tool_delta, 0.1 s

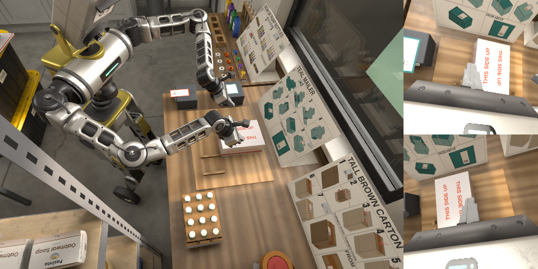R 192 773 490, 60 79 16, 18 7 -98, 0. L 167 772 677, 62 78 -1, 7 -7 -100, 0. Base. Camera 948, 3 84 55, 100 -4 0

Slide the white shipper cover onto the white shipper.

R500505518501500499500 L499503519501500499500 B500500500
